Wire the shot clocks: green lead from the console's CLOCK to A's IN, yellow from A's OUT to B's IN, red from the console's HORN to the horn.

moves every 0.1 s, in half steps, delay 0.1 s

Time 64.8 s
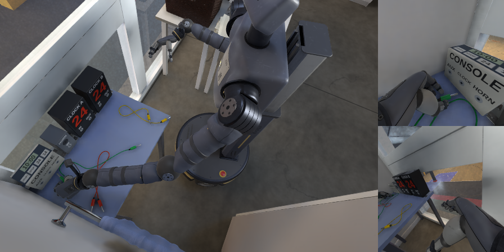C565 R487741458482558421402500521096t515488623i521606624m504606625r487607622l472604602e591722460 L385760293452576543567500575008t516469625i515438625m506456574r490460566l478461560e502704295

L501504506500494500500t498514499
L503502505t498514499
L503502505t498512500
L503502505t498509500
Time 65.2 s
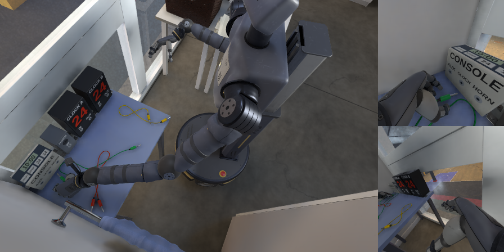C565 R487741458482558421402500521096t515488623i521606624m504606625r487607622l472604602e591722460 L385760294451576542564500577026t515481623i515425625m506456574r490460566l478461560e503705297

L503502505
Lt498504501
L502502503
Lt498502501
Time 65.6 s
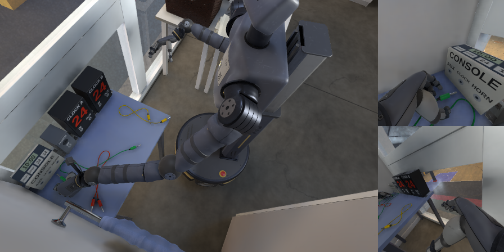C565 R487741458482558421402500521096t515488623i521606624m504606625r487607622l472604602e591722460 L386760294451576542564500577029t515485623i515425625m506456574r490460566l478461560e504706297

L501500502t498502501
L500494500t498501501
L500490500
Lt500499501
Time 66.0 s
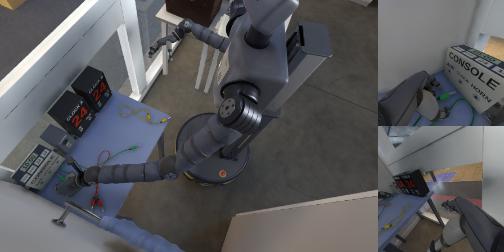C565 R487741458482558421402500521096t515488623i521606624m504606625r487607622l472604602e591722460 L386759294451576542564500577030t514485624i515425625m506456574r490460566l478461560e504706296

Lt501497500
Lt502497500
hold
Lt501492500i500507500
L500498500t500495500i500505500
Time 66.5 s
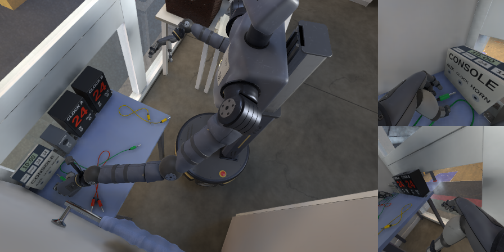C565 R487741458482558421402500521096t515488623i521606624m504606625r487607622l472604602e591722460 L386759294451576542564500577025t515481625i515426625m506456574r490460566l478461560e505706296

Lt501487498i501512498m500500498r500500498l501500499
Lt500495500i500505500m499500500r500499500l501500500
Lt500496500m500500501
Lt499498501i499501501m500500501r500500501
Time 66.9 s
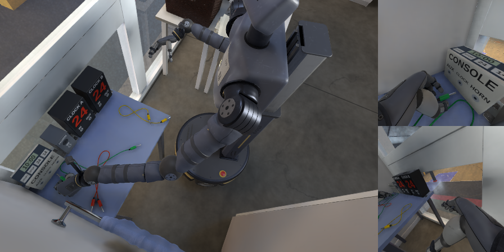C565 R487741458482558421402500521096t515488623i521606624m504606625r487607622l472604602e591722460 L386759294451576542564500577012t515472624i516434625m506457574r490459566l479461559e505706296

Lt501491498i501509498m500500499r500500499l500500499
Lt500498500i500502500m499500500r500501500l499500500
Lm500500501l500500501
Li499497501m500500501r500500501l500500501
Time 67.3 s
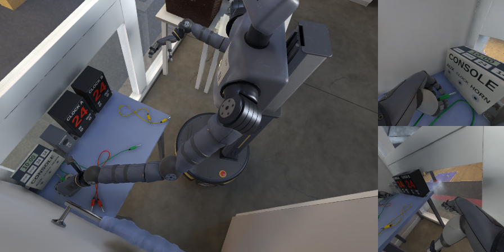C565 R487741458482558421402500521096t515488623i521606624m504606625r487607622l472604602e591722460 L386759294451576542564500577007t515468624i516437625m506457574r490460566l478461560e505706296

hold
hold
L500500500500498500500
L500500500500494500500
L500502500500490500500
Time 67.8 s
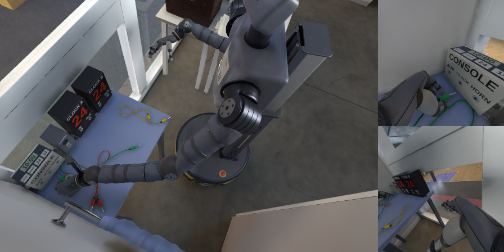C565 R487741458482558421402500521096t515488623i521606624m504606625r487607622l472604602e591722460 L386759294450576541563500578009t515470625i515436625m506457574r490460566l479461560e505707297

L500506500500488500500
L501510502499490498500
L502510499499494498500
L500506500
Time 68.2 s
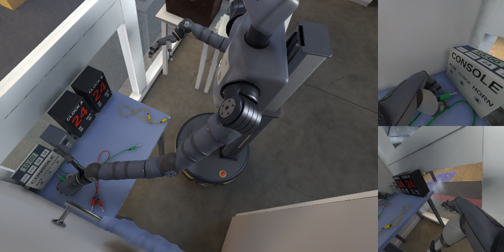C565 R487741458482558421402500521096t515488623i521606624m504606625r487607622l472604602e591722460 L386760294448577537557500582009t516470625i515436625m506457574r490460566l479461560e504708300

hold
hold
Lt499495500i500503500
Lt499494500i500505500
Lt499494500
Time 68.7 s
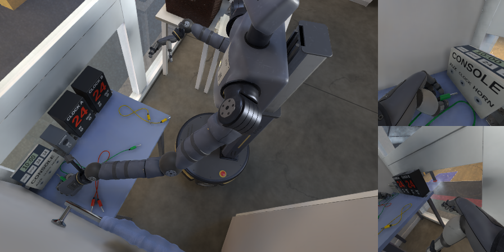C565 R487741458482558421402500521096t515488623i521606624m504606625r487607622l472604602e591722460 L386760294447577537557500582007t516469625i515437626m506457574r490460566l479461560e504708300

Lt499494500i501506500
Lt499498499
Lt499491497i501508497m500500499r500500499l500500499
Lt500483493i502516493m500500497r500500497l501500497
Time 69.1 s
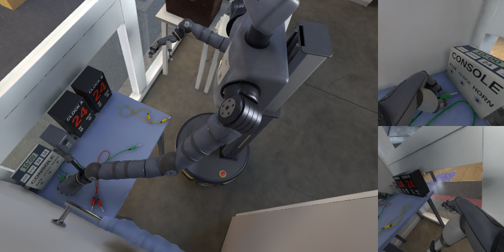C565 R487741458482558421402500521096t515488623i521606624m504606625r487607622l472604602e591722460 L386760294447577537557500582002t516466625i516441626m506457574r490460566l479461560e504708300

L500504500500500500500t501476490i504522490
Li504521491m500500497r500500497
Lm500500497r500500497l501500497
Lm500500497r500500497
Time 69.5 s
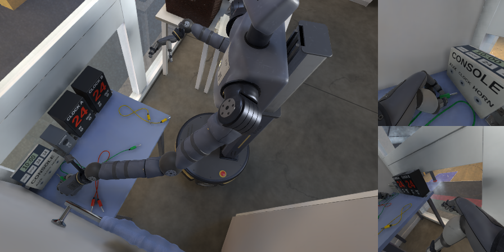C565 R487741458482558421402500521096t515488623i521606624m504606625r487607622l472604602e591722460 L386760294447577537557500582000t516464624i516443625m506456571r490460563l479461557e504708300

Lm500500497r500500497
Lm500500497r500500497l500500498
hold
L502502499m500500497r500499497l500500498
L502492499
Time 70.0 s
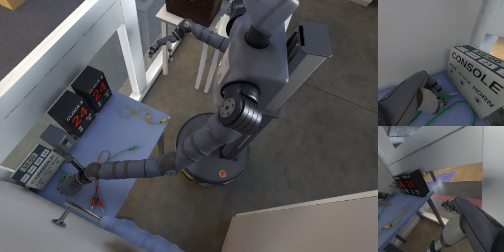C565 R487741458482558421402500521096t515488623i521606624m504606625r487607622l472604602e591722460 L386760294447577537557500582000t516463624i516443625m506456567r491460559l479461554e504708300

L500482500m500500497l500499498
L498468501t501484495i502516494m500500497r499499499
L500462500t501491497i501509497m500499498
L500474500r499499499l500499499
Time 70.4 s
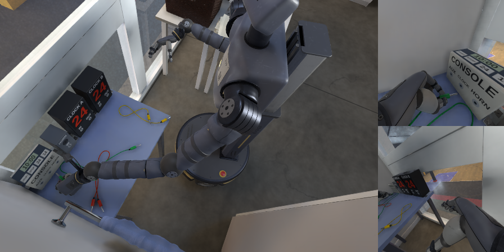C565 R487741458483558421402500521096t515488623i521606624m504606625r487607622l472604602e591722460 L386756294447577537557500582000t516464624i516442625m506456563r490459557l479460552e505708299

L500490500t501490497r500498499
hold
hold
L506496499500496500500
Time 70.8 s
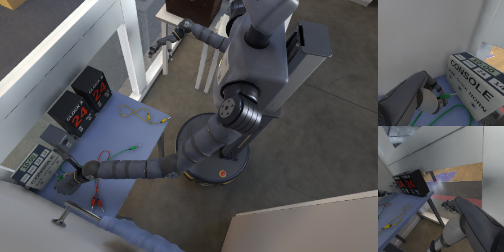C565 R487741458483558421402500521096t515488623i521606624m504606625r487607622l472604602e591722460 L386753294447577537557500582001t516464624i516442625m506455563r490457556l478459551e506708299

L512492497500490500500
L512492500500482500500e509510511
L506494501500478500500
L498500504500482500500
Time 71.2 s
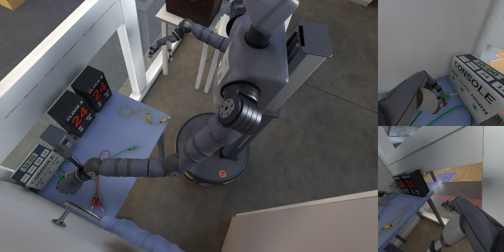C565 R487741458482558421402500521096t515488623i521606624m504606625r487607622l472604602e591721460 L388752294444577531549500587001t516464624i516442625m506455563r490457556l478459551e508710300

L493502504500488500500
hold
L498500501
hold
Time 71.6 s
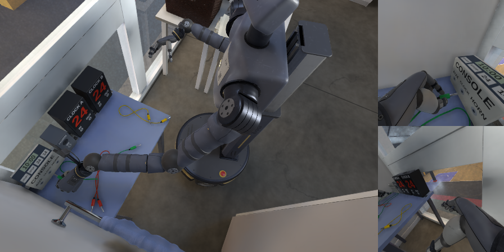C565 R487741458482558421402500521096t515488623i521606624m504606625r487607622l472604602e591721460 L387752294442577527542500591001t516464624i516442625m506455563r490457556l478459551e506710304

hold
L493498504499498503500
L486496508499496503500
L481498512500496500500
L477498512t502489497l500499500
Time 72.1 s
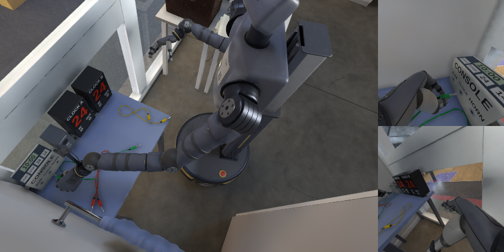C565 R487741458482558421402500521096t515488623i521606624m504606625r487607622l472604602e591721460 L385752295441576526541500591001t516464624i516442625m506455563r490457556l478459551e504709306

L480498510500498500500
L487498506
L495500503
hold
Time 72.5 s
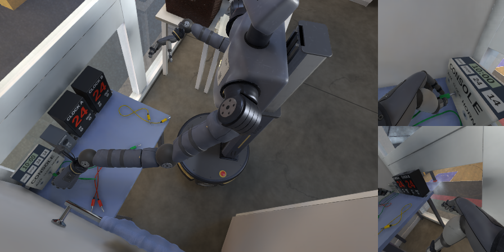C565 R487741458482558421402500521096t515488623i521606624m504606625r487607622l472604602e591721460 L382752297441576525539500592001t516464625i516442625m506455563r490457556l478458551e500707308

L498500501
hold
hold
L498500501t503487496i502512496
L495502503t503485495i502514495
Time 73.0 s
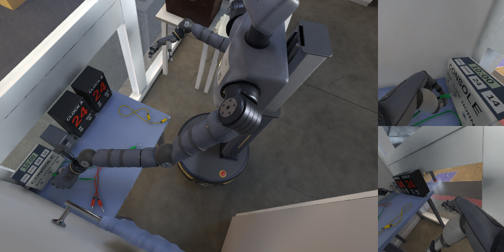C565 R487741458482558421402500521096t515488623i521606624m504606625r487607622l472604602e591721460 L381752297441576525540500592001t516464625i516442625m506455563r490457556l478458551e500706308

Lt503483494i503516494
L495500503t503481492i503519492
L495500503t504479491i504521491
Lt504478491i504522490
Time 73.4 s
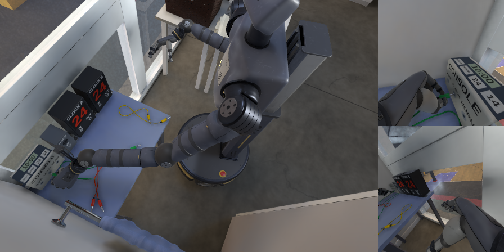C565 R487741458482558421402500521096t515488623i521606624m504606625r487607622l472604602e591721460 L381752297441576525539500592000t516463624i516442625m506455563r490457556l478458551e499706309

hold
hold
hold
hold
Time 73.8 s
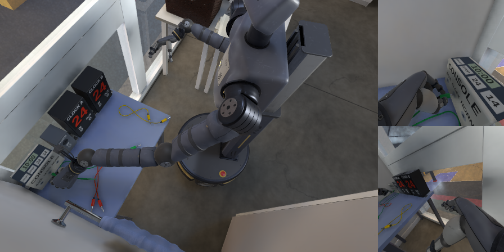C565 R487741458482558421402500521096t515488623i521606624m504606625r487607622l472604602e591721460 L381752297441576525539500592000t517463624i519443625m506455563r490457556l478458551e499706309

L496498505
L493498504
hold
hold
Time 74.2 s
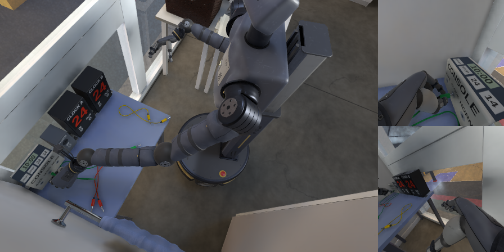C565 R487741458482558421402500521096t515488623i521606624m504606625r487607622l472604602e591721460 L380752298441576525539500592000t517463624i519443625m506455563r490457556l478458551e499705309

Lt504478491
hold
L498500504
L494500506
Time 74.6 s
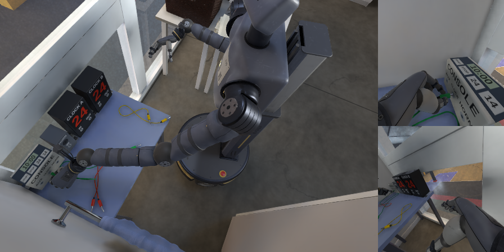C565 R487741458482558421402500521096t515488623i521606624m504606625r487607622l472604602e591721460 L380752298441576525539500592000t518463624i519443625m506455563r490457556l478458551e499705309

L489500509
L481500512
L478500514
L480500513t507478491
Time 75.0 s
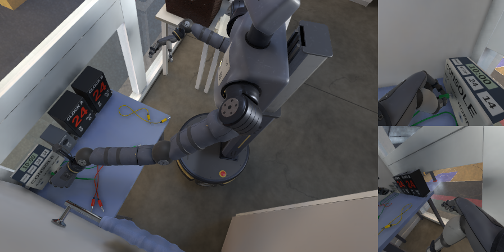C565 R487741458482558421402499521096t515488623i521606624m504606625r487607622l472604602e591721460 L378752298440576525539500592000t515462624i519445624m506455563r490457556l478458551e497704310

Lt500485494i500515493
L501512502t500484493i501516492
L509512499
L512514497
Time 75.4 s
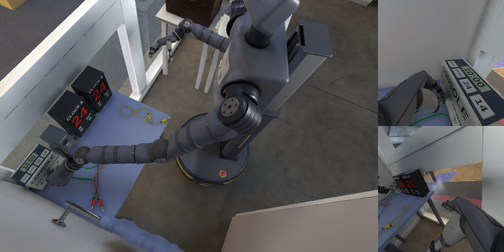C565 R487741458482558421402500521096t515488623i521606624m504606625r487607622l472604602e591721460 L376750299440575526540501592000t516458623i516447624m506455563r490457556l478458551e495702311

hold
hold
hold
L509510499i503516492
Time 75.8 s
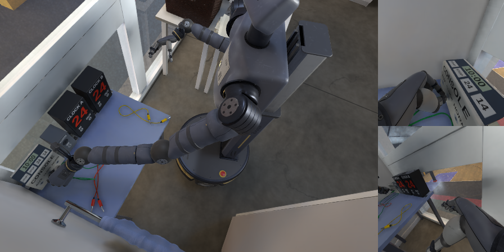C565 R487741458482558421402500521096t515488623i521606624m504606625r487607622l472604602e591721460 L377750299440575526540501592000t517458622i517446624m506455563r490457556l478458551e496703311

L511508498t500491496i502510496m500500502r500501502l500501501
L513506494t498504500i499498499m500502504r500501503l501502505
L517506494t498513502i498490501m500501507r500502508l501501505
L515506493t498514502i498489501r500501505l501502507
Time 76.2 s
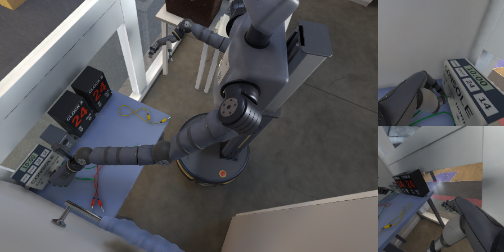C565 R487741458482558421402500521096t515488623i521606624m504606625r487607622l472604602e591721460 L379751299440576526540500592000t516459622i517445623m506456566r490458558l478460553e497704310

L510504494t499511502i499490502m500500503
Lm500500502r500500502
L502500499i500499500m500500502
L502500499m500500502r500500502l500500501
Li500501500m500500502r500500502
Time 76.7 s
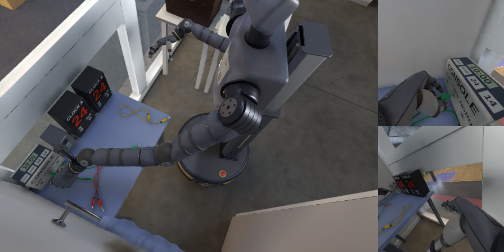C565 R487741458482558421402500521096t515488623i521606624m504606625r487607622l472604602e591721460 L381751298441576526540500592011t515472624i515435625m506456572r490459564l479461559e500706309

Lt500499500m500500503
Lt500494499i500502500m500500501l500500499
Lt500499500i500501500m500500501l501500500
L496506500t500496499i500504499l500500499
L493510500t500502500i499500500l500500501
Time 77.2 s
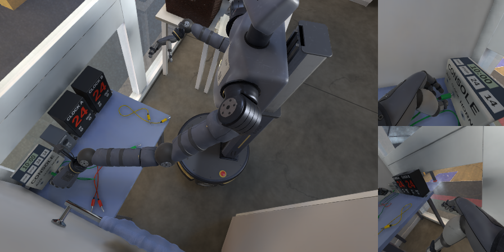C565 R487741458482558421402500521096t515488623i521606624m504606625r487607622l472604602e591721460 L381752298441576525540500592008t515469624i516436625m507456574r490459566l479461559e500706309

L494508499500502500500
hold
hold
hold
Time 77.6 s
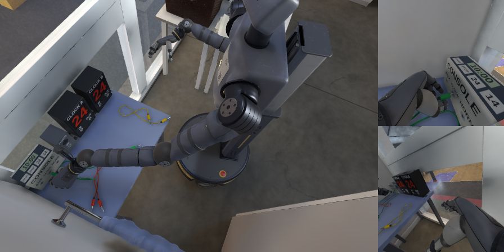C565 R487741458482558421402500521096t515488623i521606624m504606625r487607622l472604602e591721460 L380753297441576526540500591009t515470624i515436625m507456574r490459566l478461560e498705309

Lt500496500i500504500l500500499
hold
Lt500496500i501505500
Lt500496500i501504500
Lt500497499i500503499
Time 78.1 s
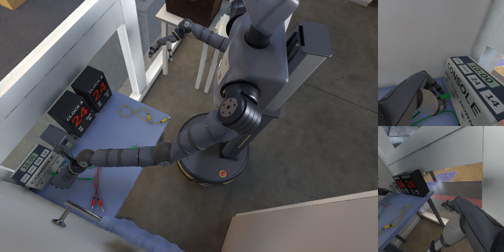C565 R487741458482558421402500521096t515488623i521606624m504606625r487607622l472604602e591721460 L380753297441576526540500592004t515467624i516440625m507456574r490459566l478461559e498705309

Lt501487495i502513495m500500498r500500498l501499498
Lt503478491i504521490m500500497r500500497
Lt502477491i504521490m500500497l501499497
Lt502477490i503523489m500500497r500500497
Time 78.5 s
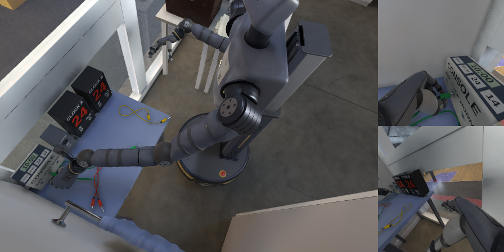C565 R487741458483558421402500521096t515488623i521606624m504606625r487607622l472604602e591721460 L380753297441576526540500592000t516465623i520443625m507456572r490459564l479460558e498705309

L499498503t502475489i500524488m500500497r500500497l500500498
Lm500500497l500500498
Lt504476490i504523489m500500497r500500497l500500498
Lt503477490i503522489m500500497l500499498
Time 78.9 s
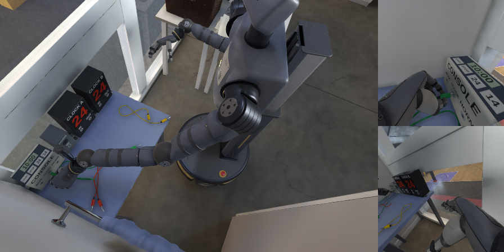C565 R487741458482558421402500521096t515488623i521606624m504606625r487607622l472604602e591721460 L380753297441576526540500592000t515464623i517443624m507456568r490459560l479460554e498705309

hold
Lt503478491i504520491m500500497r499499497l500499498
Lt503479491l500499498
Lt503479492m500499498
Lt504474489i505525488m500499498r500499499
L501500502t504473488i505526487
